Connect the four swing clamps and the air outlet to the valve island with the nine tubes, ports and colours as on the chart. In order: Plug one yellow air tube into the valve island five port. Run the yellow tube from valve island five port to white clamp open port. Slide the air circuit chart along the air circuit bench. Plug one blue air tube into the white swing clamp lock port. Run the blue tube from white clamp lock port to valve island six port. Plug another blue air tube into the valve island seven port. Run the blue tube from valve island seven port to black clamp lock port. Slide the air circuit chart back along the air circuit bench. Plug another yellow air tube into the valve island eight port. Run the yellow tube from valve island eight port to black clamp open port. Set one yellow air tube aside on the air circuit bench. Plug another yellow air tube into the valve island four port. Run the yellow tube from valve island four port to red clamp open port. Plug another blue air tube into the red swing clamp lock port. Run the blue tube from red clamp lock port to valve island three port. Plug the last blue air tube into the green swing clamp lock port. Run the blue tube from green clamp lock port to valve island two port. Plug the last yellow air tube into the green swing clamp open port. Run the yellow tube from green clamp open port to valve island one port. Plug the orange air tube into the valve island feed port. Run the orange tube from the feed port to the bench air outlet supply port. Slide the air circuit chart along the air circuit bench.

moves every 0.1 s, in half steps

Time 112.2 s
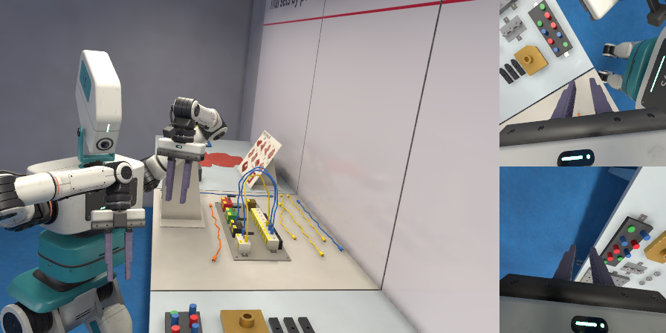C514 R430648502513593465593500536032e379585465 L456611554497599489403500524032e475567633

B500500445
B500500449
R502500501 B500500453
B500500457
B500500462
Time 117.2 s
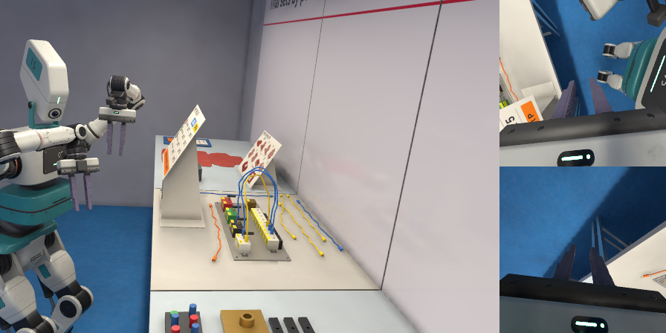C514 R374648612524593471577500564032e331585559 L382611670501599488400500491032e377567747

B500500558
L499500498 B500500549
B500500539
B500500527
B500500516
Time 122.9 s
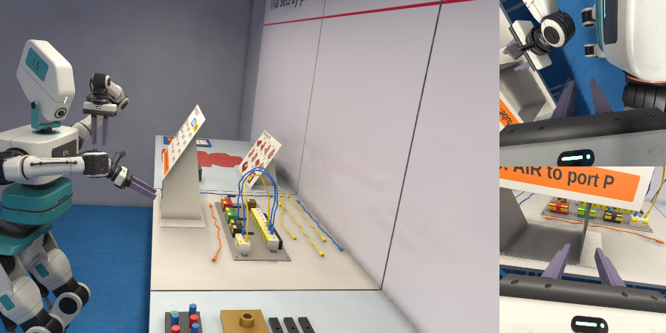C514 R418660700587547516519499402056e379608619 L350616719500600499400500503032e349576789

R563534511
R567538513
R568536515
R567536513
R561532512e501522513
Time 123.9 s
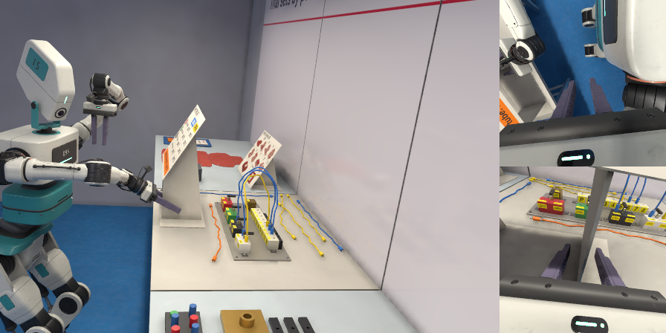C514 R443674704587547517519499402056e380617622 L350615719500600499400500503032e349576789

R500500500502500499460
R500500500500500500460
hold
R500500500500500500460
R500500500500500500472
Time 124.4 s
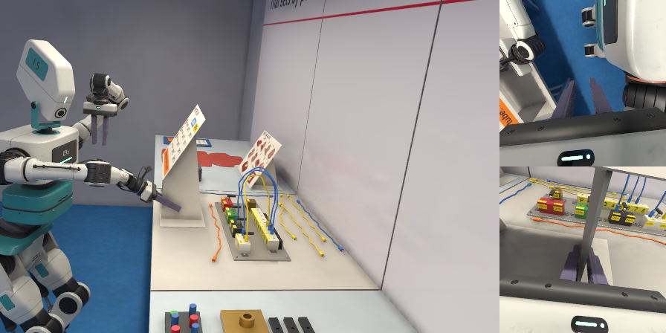C514 R443673704587547517519500402016e380618622 L350616719500600499400500503032e349576789

hold
hold
hold
hold
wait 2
R501498483
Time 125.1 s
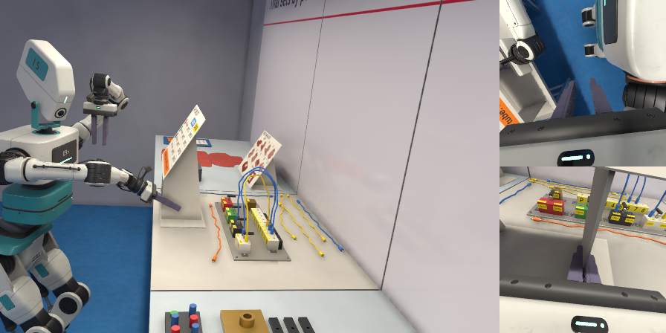C514 R443673704587547517519500402003e380618622 L350616719500600499400500503032e349576789

R504498465
R509496453
R509494453
R509496443
R511498430e494488440
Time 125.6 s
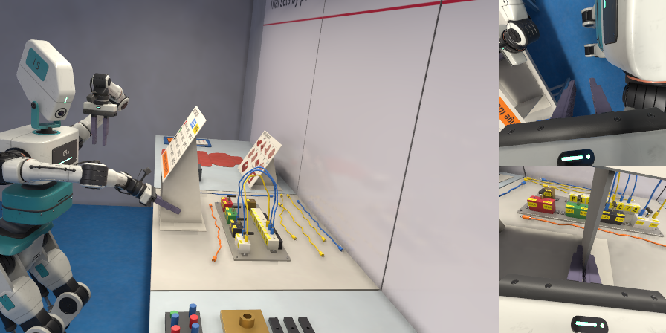C514 R445673692587547517520500402003e380616610 L350616719500600499400500503032e349576789

R513496417e488482427
R513496414e485486429
R513498414e480490425
R514498412e476492426
R514498412e472496428
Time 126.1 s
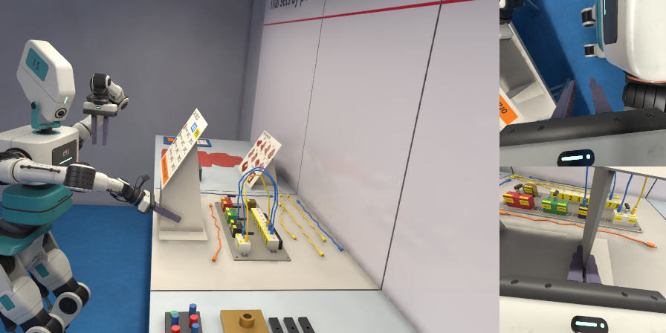C514 R448673672587547518520499402003e375613589 L350616719500600499400500503032e349576789

R514498412e468496428
R512498413e464498430
R514498412e461494437
R514498412e460494442
R513498410e456496443
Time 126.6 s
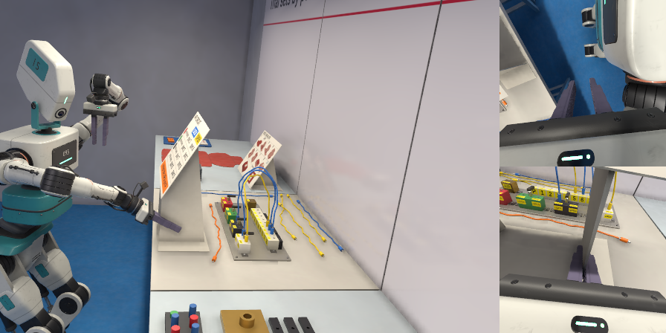C514 R452673645587547517520499402003e365611571 L350616719500600499400500503032e349576789

R511498411e455498445
R512498413503504501500e453512447
R514498412e450520449
R514500412e450524453
R514496412e452520459
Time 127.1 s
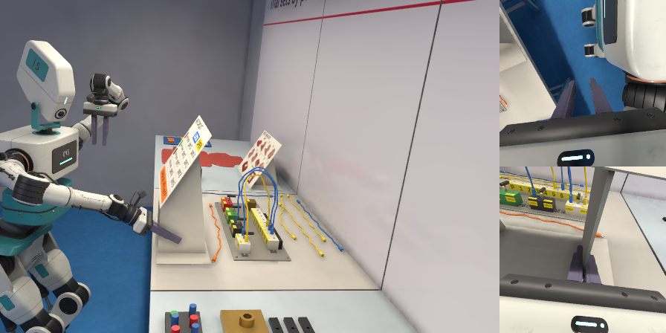C514 R456673621587547517519500402003e351614556 L351616719500600499400500503032e349576789

R512496413e451524462
R512498413
R512498413e462510476
R512498420e467508480
R510498428e476500487
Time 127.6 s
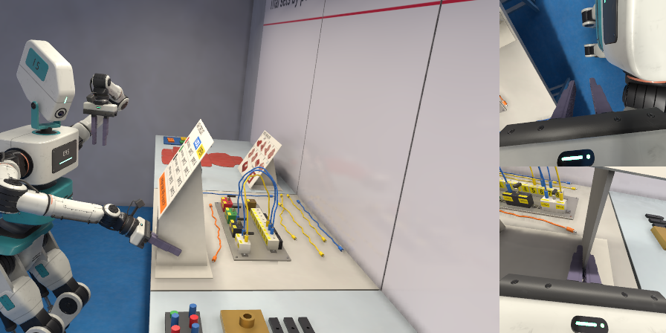C514 R459673598587547517519500402003e340618549 L350616719500600499400500503032e349576789

R508498441e486498492
R507500451e490502495
R506502456e487500494
R505502462500500500540
R504500476500500500540
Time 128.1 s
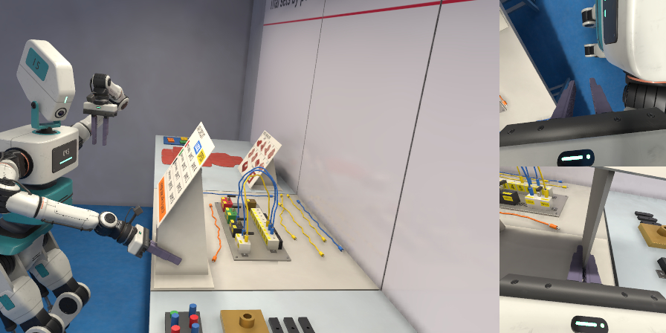C514 R461673584587547517519500402003e336617547 L351616719500600499400500503032e349576789

R502500492500502500540
R500498500500502500540
R497502499498502501524
hold
R496500500500500500500
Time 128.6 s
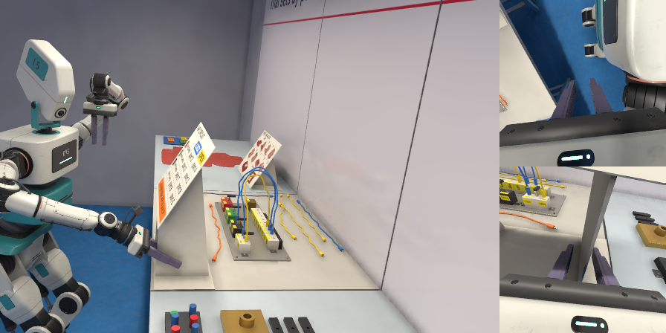C514 R461673583587547516518500402043e336617547 L350616719500600499400500503032e349576789

R476490496
R453476491
R438466486
R432462485
R431464486
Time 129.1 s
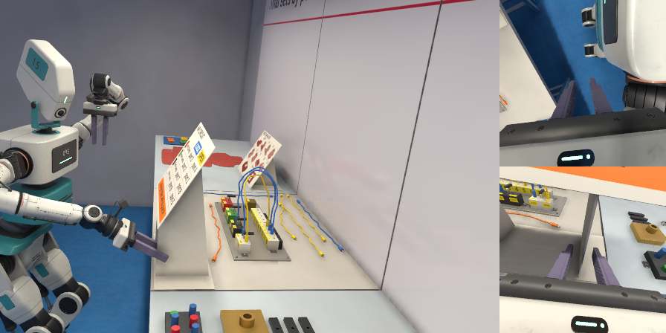C514 R449666580587547516518500402044e323616542 L350616719500600499400500503032e349576789

R432464488
R437468489
R450474491
R472486496
hold
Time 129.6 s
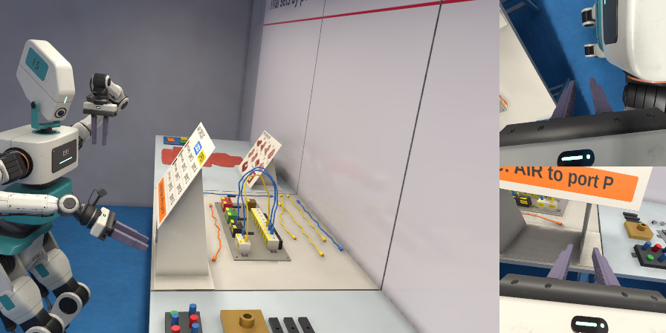C514 R434659578587547516518500402044e306619539 L350616719500600499400500503032e349576789

hold
hold
L530494503496496500500
L562490506493490500500
L583486510488486500500e509522511
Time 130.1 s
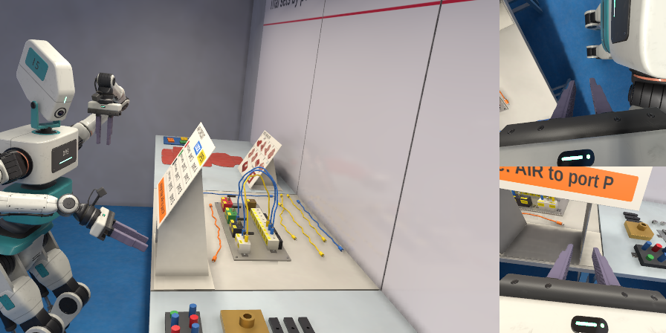C514 R434659578587547516519500402044e306619539 L357614719500600497400500500032e350578790

L594480513486484499500e506520510
L598476515485484498500e508520509
L601474516484486496500e510518505
L603476515482484494500e513516502
L603478512482482494500e514510496
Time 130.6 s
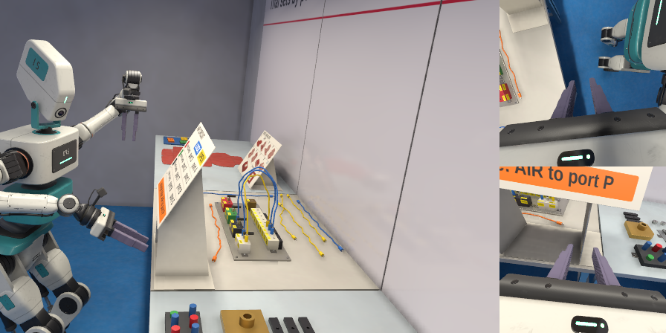C514 R434659578587547516519500402044e306619539 L383608723502598482401499485032e353583792

L604482509485478495500e517504490
L606484505487474494500e520500483
L609488502487472494500e524498478
L606488501489472493500e525496475
L600488502490476495500e524494474
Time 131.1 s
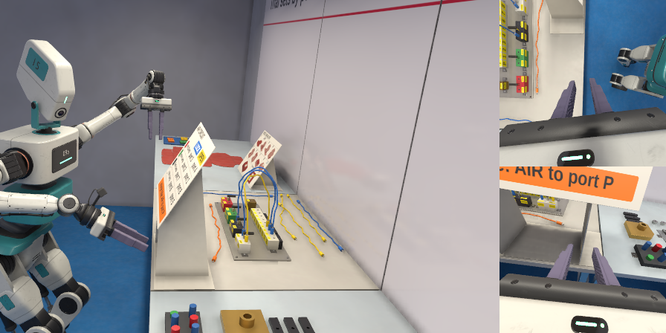C514 R434659578587547516519500402044e306619539 L412604725511595471407499463032e359583786

L591488503491480494500
L579488503491482494500
L563490504493486493500
L536494501
hold
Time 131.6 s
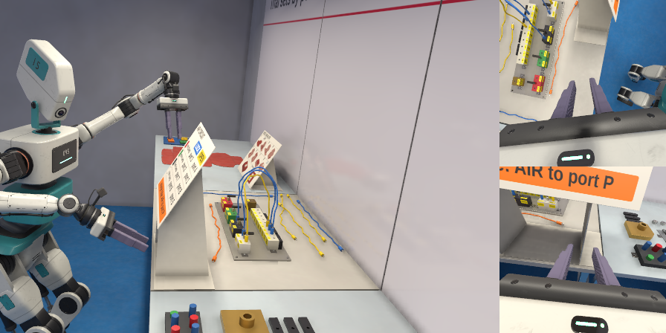C514 R434659578587547516519500402044e306619539 L430602725519592466413499451032e364582780

hold
L500498500
B501500499
B506500494
B516500484
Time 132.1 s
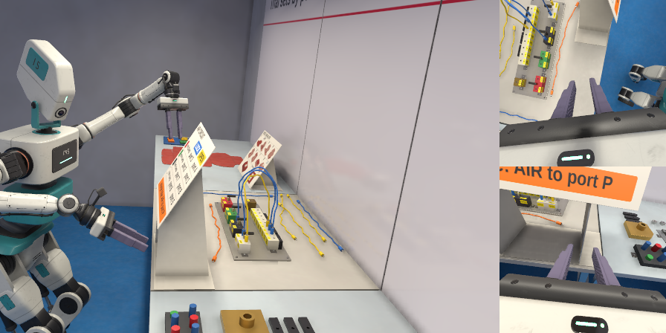C514 R434658577587547516518500402044e306619539 L431601724519592466413500451032e366582780

R502502499 B529499473
R502504496 B540499463
B549498454
L502502496 B556497447
B562497443
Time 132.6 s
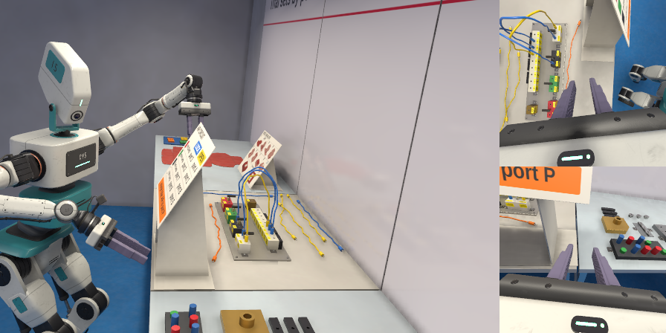C514 R440658554588547503503500400044e307619536 L459602700514592464406500465032e402582765

R500502497 B564497440
B564496439
B562496441
B558497445
B552498451
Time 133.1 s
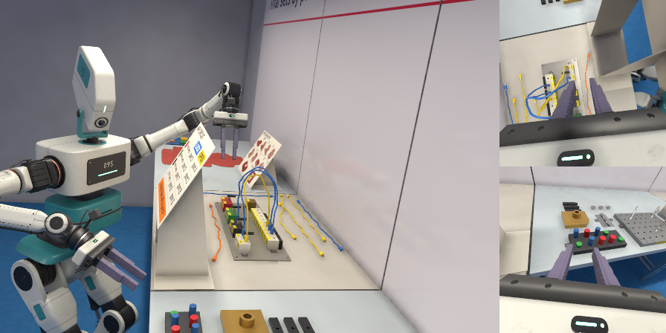C514 R442659518587547483481500402044e309619530 L494602656505592462401500486032e453582732

B544498458
R499498502 L498498503 B534499468
B523499478
B511500490
R501498503
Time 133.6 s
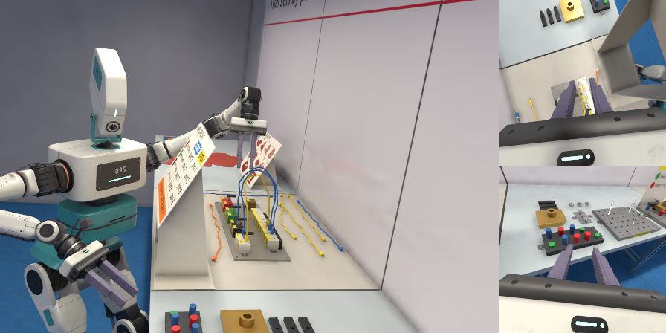C514 R441659500584547474471500404044e309619527 L507602632501592462400500497032e474582712

R501498503500500500500 L498498503
hold
hold
L500500500
hold
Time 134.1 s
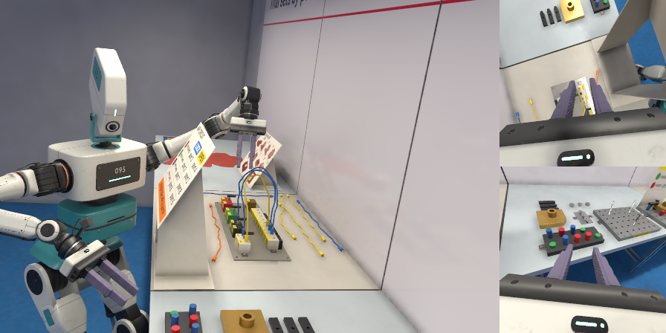C514 R441659501584547474471500404044e310619527 L506602633501592461400500497032e474582713

hold
hold
E504500
E519500
E546500
E579501
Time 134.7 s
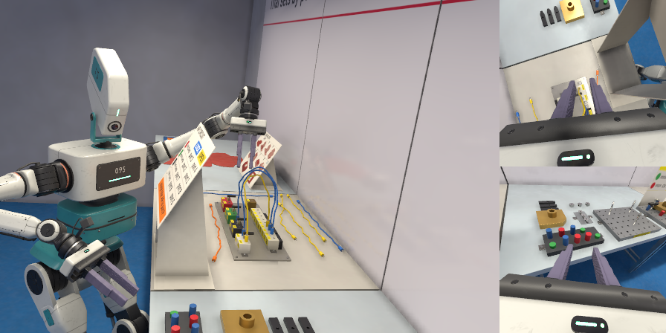C514 R441659501584547474471500404044e310619527 L506602634501592461400500497032e474582713

E609501
E633501
E647502
E651502
E644502
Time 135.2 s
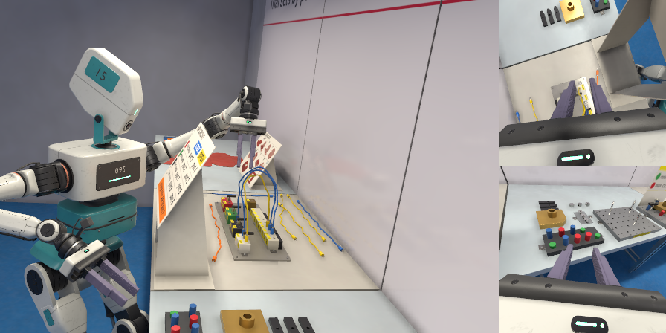C514 R441659501584547474471500404044e310619527 L506602634501592461400500497032e474582713

E627501
E601501
E568501
hold
hold
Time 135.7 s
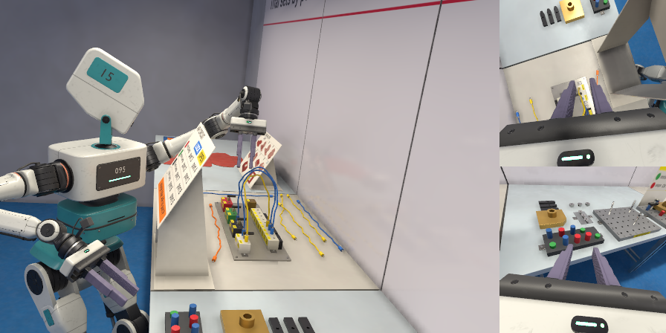C514 R441659501584547474471500404044e310619527 L506602634501592461400500497032e474582713

hold
hold
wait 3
B500500496
B501500484
B503500473
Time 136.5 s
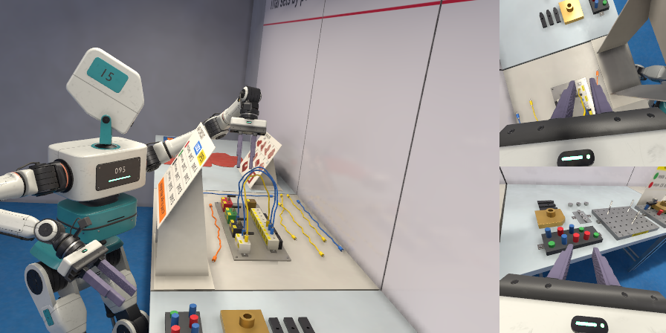C514 R438659500584547472469500405044e307619528 L506602631501592461400500499032e475582711

R499502498 B503500473
B501500485
R502498502
hold
hold
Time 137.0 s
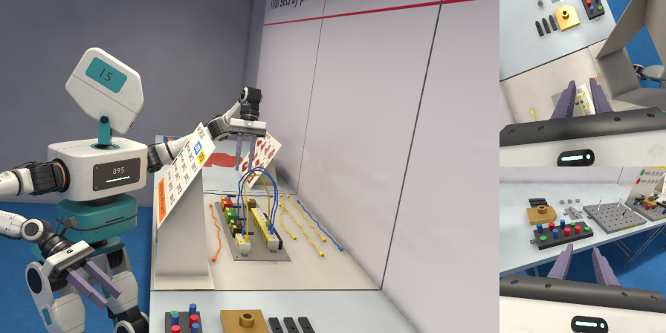C514 R431659496582547468464500407044e302619531 L505602624499592461400500504032e478582705

hold
hold
hold
L531512508492492500500
L562524517484484501500
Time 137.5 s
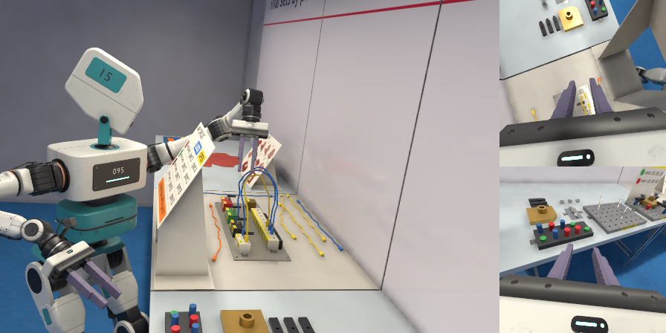C514 R431659496582547468464500407044e302618530 L509603624500591458400500500032e479583706

L586532528478476500500
L596534531476472497500
L602534533476472495500
L603538535476474495500
L601544535478476496500
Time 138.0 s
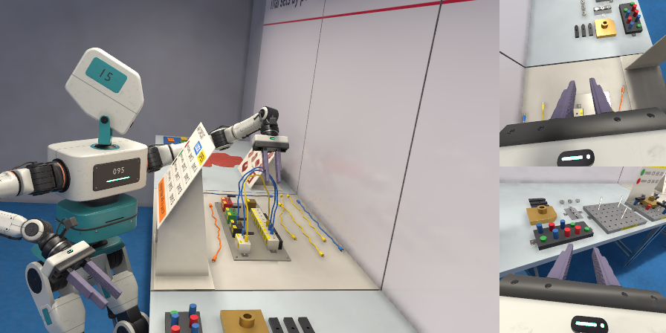C514 R431659496582547468464500407044e302619531 L536613633514579441403500476032e481595719

L597550534481476494500
L590558528483480493500
L585568525485486493500
L581574522487488493500
L577578522487488493500e502532511
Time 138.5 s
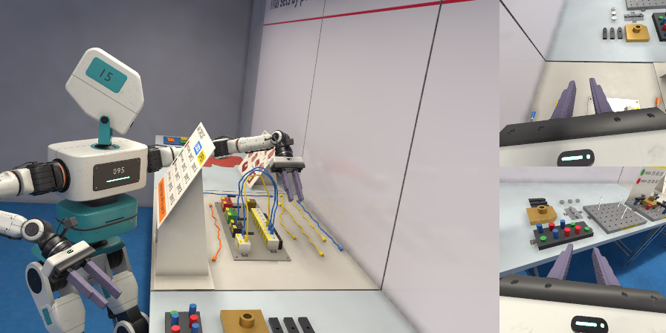C514 R431659496582547468464500407044e302619530 L560631640528569433408500461032e482607725

L575578521487490493500
L575578523487490493500
L571582520487488493500
L568584518485486493500
L560580516485486491500
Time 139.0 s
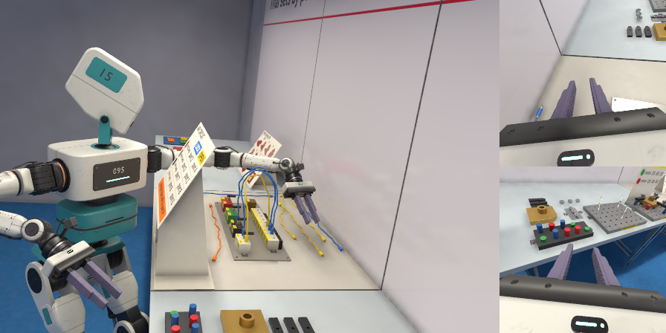C514 R431659496582547468464500407044e302618530 L578651645538559429412499453032e483617723

L552578515487486491500
L546576513487484491500
L544574513485484491500
L536566511488484489500
L529556510489486492500
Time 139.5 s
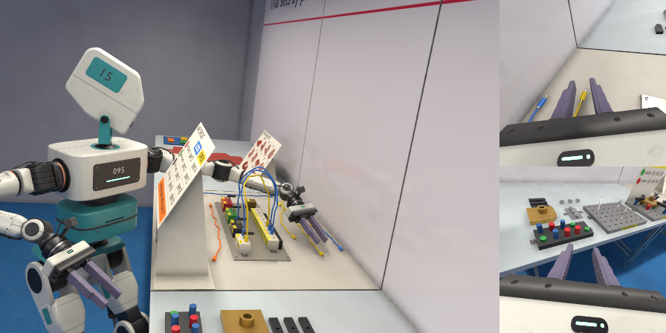C514 R431659496582547468464500407044e302618530 L591673649553546429420500440032e484631720

L516532503
L506510501498498498500
hold
hold
L503520495
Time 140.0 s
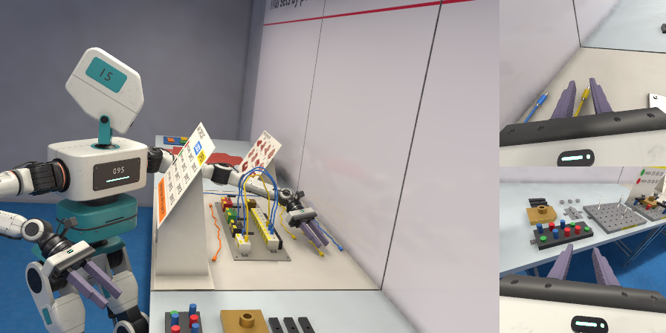C514 R431659496582547468464500407044e302618530 L592676649555544429421500439032e484634719

L504536491
L502540490
L503530495
L502520498
L500510498
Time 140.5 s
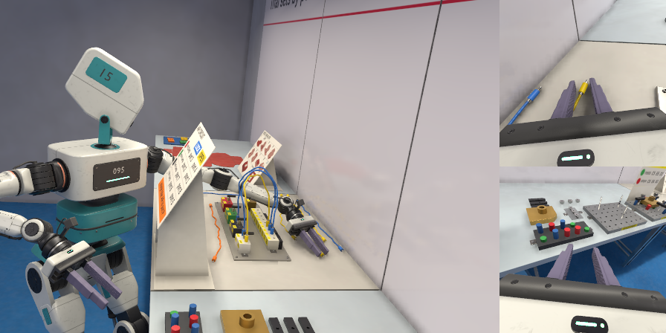C514 R431659496582547468464500407044e302618530 L593684648555544429421500439032e484639713

hold
L500502500
L500502500500500500468
hold
hold
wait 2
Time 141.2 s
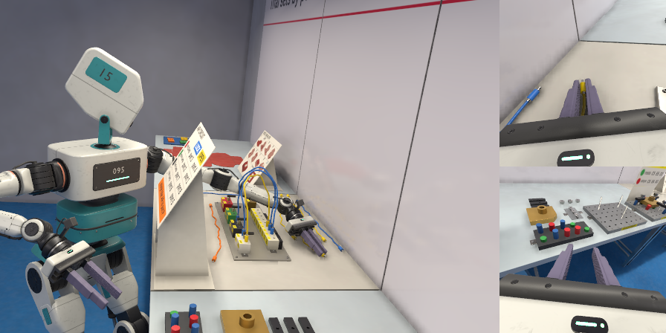C514 R431659496582547468464500407044e302618530 L593684648555543429421500439013e484639713

hold
hold
hold
hold
hold
L498476502502500502500
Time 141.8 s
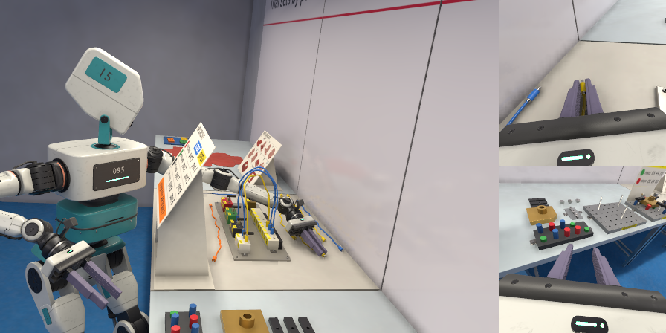C514 R431659496582547468464500407044e302618530 L593684648555543429421500439013e484639713

L491448502505504503500
L477422502511510508500
L461414500516518513500
L453412503522522515500
L449416502524524515500
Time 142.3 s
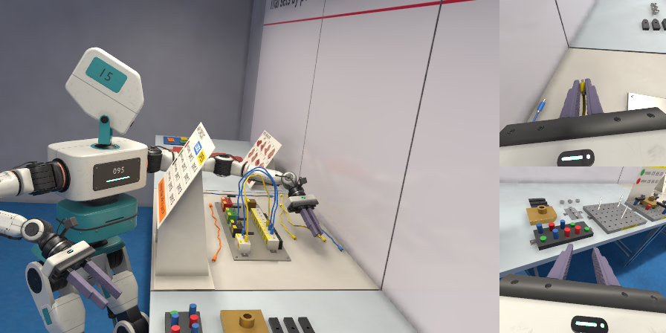C514 R431659496582547468464500407044e302618530 L584663648541558430413500450013e485625719

L443424499525522515500
L438436492528522514500
L433450487528524512500
L430464482528524512500e501452476
L425480477528524512500e498458479
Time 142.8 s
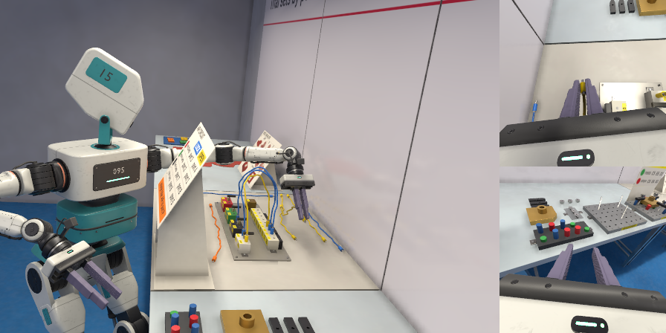C514 R431659496582547468464500407044e302618530 L567649646520578441405501469013e485610715

L422488474529522510500
L422494474529522508500
L423494476529522508500
L429496478529524506500
L438500483530524504500
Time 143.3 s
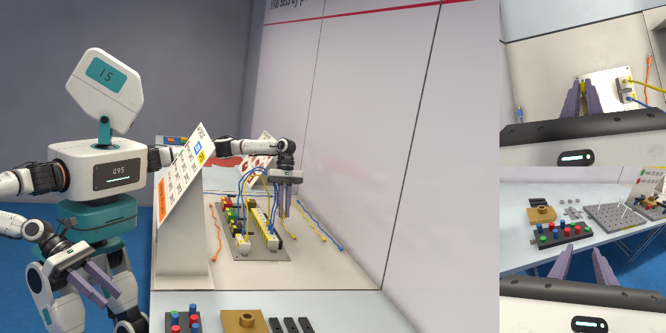C514 R431659496582547468464500407044e302618530 L547647640505593462401501490013e485603710

L450508494530522504500
L463514503528522504500
L477520514528524502500
L491526523529524500500
L502530529527524497500
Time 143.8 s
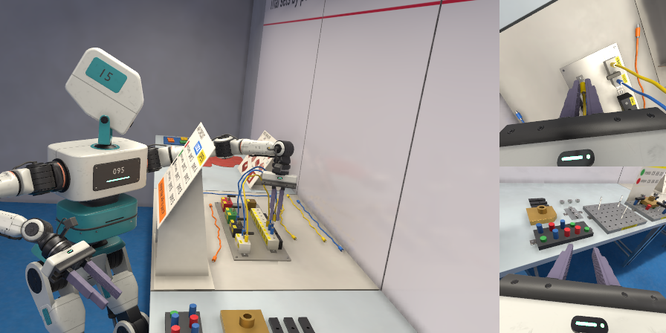C514 R431659496582547468464500407044e302618530 L540652643498599488401500512013e486600701

L508532530527526495500
L511528529527524495500
L509522526528524493500
L506514522528524491500
L503508515527524489500
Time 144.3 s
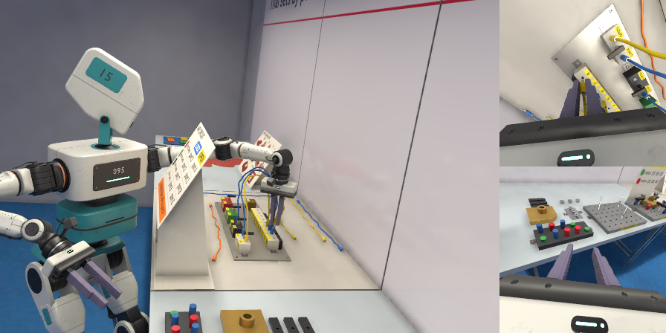C514 R431659496582547468464500407044e302618530 L542658649504599511405500532013e486600694

L502502511527522489500
L502498509527522489500
L503496507525522489500
L501498504525522487500
L501514504518518489500
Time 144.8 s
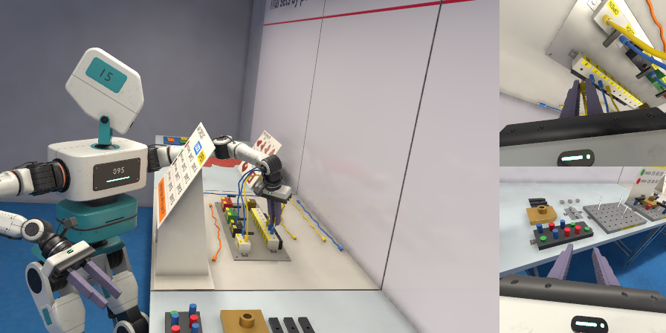C514 R431659496582547468464500407044e302618530 L542658652521592534415500553013e485598691

L502530502512512492500
L502542502
L500544500e502510498
L498530500500500500500
hold
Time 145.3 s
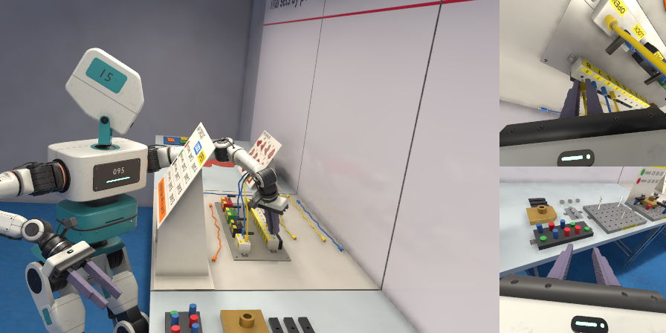C514 R431659496582547468464500407044e302619530 L543667652525590536417500556013e486600691

hold
hold
hold
hold
L502506498502500498500
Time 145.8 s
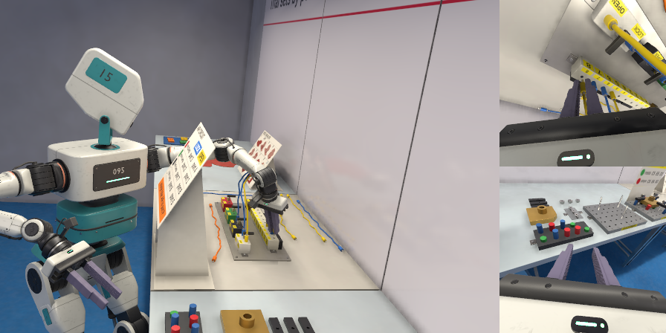C514 R431659496582547468464500407044e302619531 L543667652525590536417500556013e486600691

L502514498505500497500
L500516498
L500512500502500498500
L500512500
L500512500
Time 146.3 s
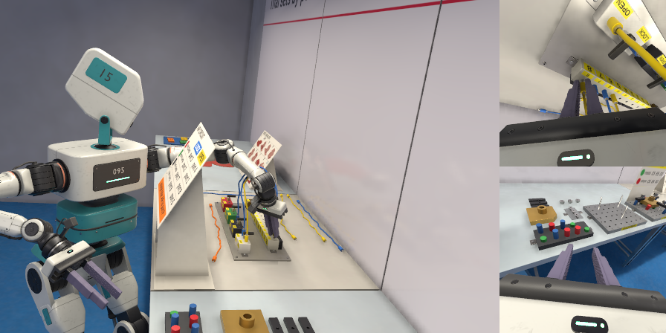C514 R431659496582547468464500407044e302619531 L543670652526589539417500556013e486602689

hold
hold
hold
L500516498
L500526500
L500532500
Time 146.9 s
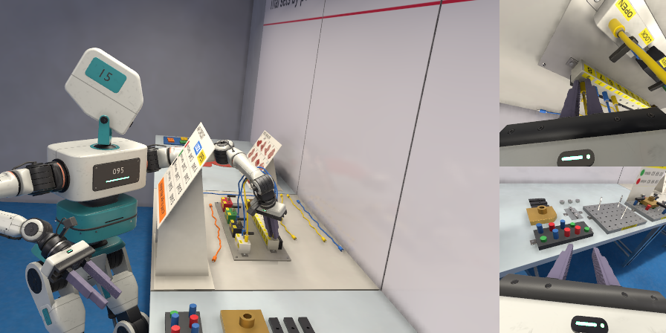C514 R430658496583547468464500407044e302619530 L543672652527588539417501556013e486602689

L502536500
L502532500
hold
L502526500
L502520500
L502518500
